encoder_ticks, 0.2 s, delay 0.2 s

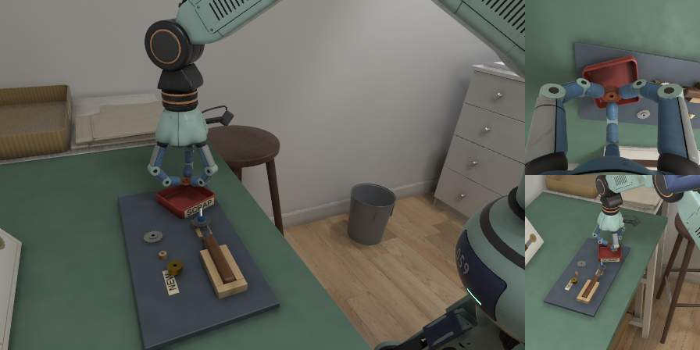R joints 8 43 73 2 56 -105, 587 -87 56, -1 1 -100, -10 99 1, 23, tips 0 -22 132, 17 9 132, -16 9 132. Torso joints 269. Base. Camera 426 492 396, 3 -88 -48, -100 -5 4
2144,2536,2879,2071,2688,848,23,0,-22,132,17,9,132,-16,9,132,269,0,0,2048

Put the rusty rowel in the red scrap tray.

2144,2542,2881,2070,2678,848,8,0,-20,131,14,8,130,-12,6,130,269,0,0,2048
